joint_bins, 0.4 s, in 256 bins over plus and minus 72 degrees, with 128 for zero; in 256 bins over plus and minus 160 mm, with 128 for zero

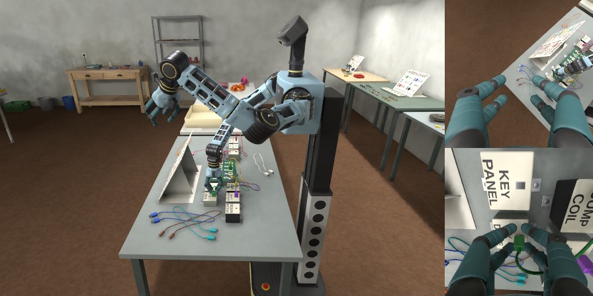R joints 54 7 -97 65 -118 59 64, 433 26 72, 3 12 -99, -100 -2 -3, 5, tips 19 -11 131, 19 11 131, -19 15 132, -19 -14 132. L joints 87 57 -46 71 -88 99 -119, 573 363 594, 39 -40 -83, -71 -70 0, 40, tips 19 28 131, 19 -28 131, -19 -28 131, -19 28 131. Torso joints 899. Base. Camera 315 1235 888, 5 -90 -43, -100 -4 -2

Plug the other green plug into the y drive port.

127 127 128 125 128 127 127 12 128 128 128 128 128 128 128 128 128 128 128 128 128 128 128 127 128 128 128 92 128 128 128 128 128 128 128 128 128 128 128 128 128 128 128 128
